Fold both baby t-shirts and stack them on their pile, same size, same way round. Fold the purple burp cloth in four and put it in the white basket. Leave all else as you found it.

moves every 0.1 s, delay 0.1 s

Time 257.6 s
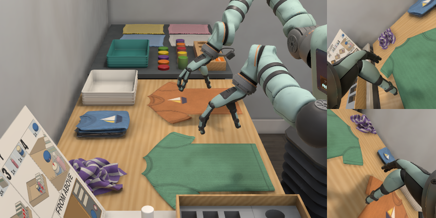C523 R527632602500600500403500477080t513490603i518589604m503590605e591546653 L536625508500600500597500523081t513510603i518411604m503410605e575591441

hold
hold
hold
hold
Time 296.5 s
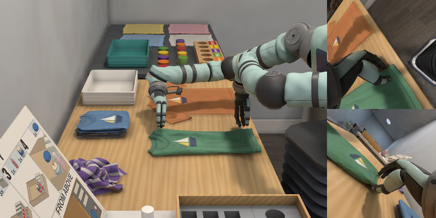C523 R498655578500587450499450413030t513518604i518561605m503561605e565627641 L567655581510588454518453413030t513482604i518440605m503439605e569599507

R510479508515505499500 L497480485513497503500e489491465
R512480509517506499500 L498480483515497504500
R510484508514505500500 L499485486512497503500
R505491504 L499492492
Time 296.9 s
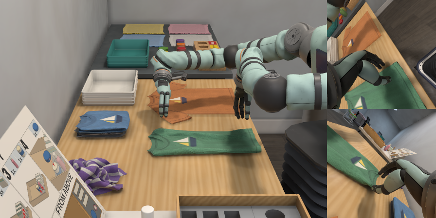C523 R501647583498595469493469405033t513516604i518563605m503563605e567617649 L565647576507595470523470408034t513484604i518438605m503438605e565596494

R502497501 L500497498
hold
hold
R506497498502505498500t500495500i500505500m500505500 L495499490502494500500t500505500i500495500m500495500
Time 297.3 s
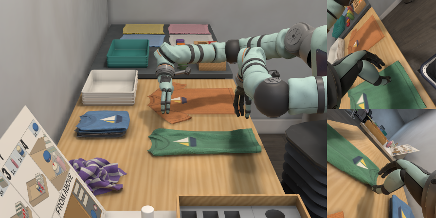C523 R502645584497596474491474404033t513516604i518563605m503563605e567614651 L564645575506597475524474407034t513484604i518438605m503438605e564597490

R511497498504511497500 L489499480505488501500
R513498498504513497500 L487498477505486501500
R513498499503513497500 L487498478505486501500
R513498500503513497500t500499500e509485511 L486499479505486501500
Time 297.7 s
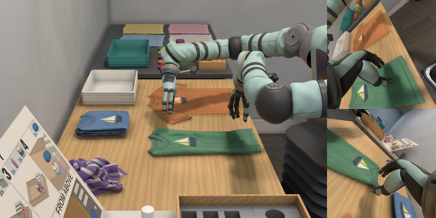C523 R505645584498598478477479405042t513512604i518567605m503567605e570611655 L560645568509598481538479410042t512488604i518433605m503433605e564597482

R512498499504513497500 L486499479505487500500
R512499499504513496500 L486499478504487500500
R512498499503513496500 L486499478504486501500
R512498499503513497500 L486498478505486501500
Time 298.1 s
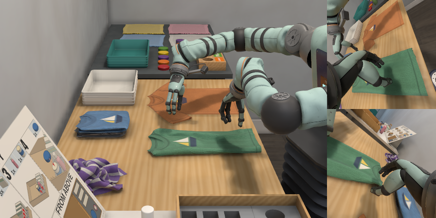C523 R510645584499599484458485411043t513511604i518567605m503568605e574604659 L553645560511599491556486418043t512489604i518433605m503433605e565599470

R513499498504514497500 L487498479505486501500
R514502496503515496500 L487501485504486501500
R515503494500515497500 L487504492503486501500
R516505494499515497500 L487506495503486501500
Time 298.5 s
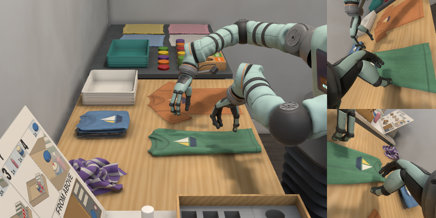C523 R516646583501599489439492421043t513511604i518567605m503568605e576597662 L547646552511599500572492431043t512489604i518433605m503433605e567601461

R516505493500516496500 L487506495503486501500
R516505492500516496500 L487505494503486501500
R516505492499516497500 L488505494503486501500
R516505493499516497500 L488505494503485502500
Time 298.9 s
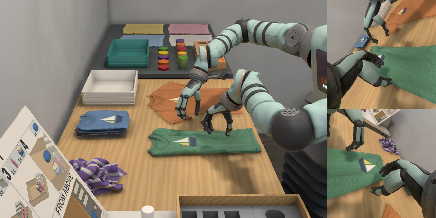C523 R522649580503599488422495438043t513511604i518567605m503568605e578597662 L540649550510599507585496448043t512489604i518433605m503433605e568604460

R516505493500516497500 L488505495503486502500
R516505492500516497500 L487506495503486501500
R515504493499515497500 L488505495503487501500
R510502495499509498500 L493502497502492501500
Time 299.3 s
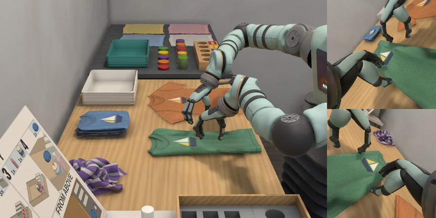C523 R529652577505599486409498459043t513511604i518567605m503568605e577602661 L534652548506599513595499468043t512489604i518433605m503433605e569607461

R504500498500503499500
hold
L502499499
R501498499
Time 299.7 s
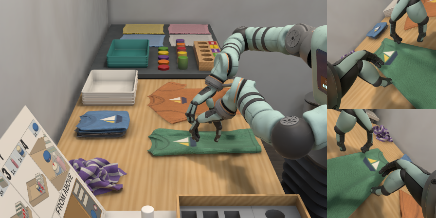C523 R531653576505599485406500467043t513511604i518567605m503568605e576604661 L532653547504599516597500475043t512489604i518433605m503433605e569608461

R501498497 L501499498
R502498496 L502498496500499500500 B500498498
R502499494500499500500 L502498493 B500496497
R501499492 L503498493 B500495496
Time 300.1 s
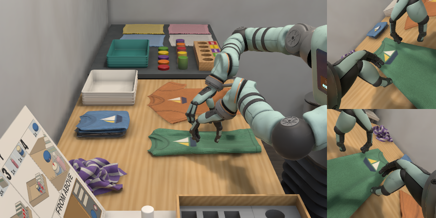C523 R531652576505599485406500467043t513511604i518567605m503568605e576605661 L532653547504599516597500475043t512489604i518433605m503433605e569609461

R501499490500499500500 L503499491500499500500 B500494495
R502498488 L503499487 B500493494
R502498485500499500500 L503498485500499500500 B501491494
R503498483500498500500 L503498483500498500500 B501490493
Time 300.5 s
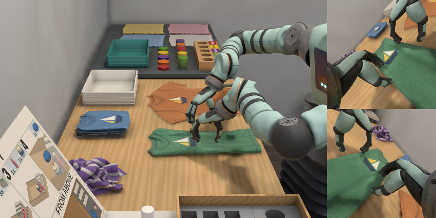C523 R531653576506599485406500467043t513511604i518567605m503568605e574609661 L532653547504599516597500475043t512489604i518433605m503433605e568609461

R502498482500498500500 L504499483500498500500 B500489491
R502499481500498500500 L505499481500498500500 B500488490
R503498479500498501500 L505498479500498500500 B500487490
R503498478500498501500 L505498478500498500500 B500487489
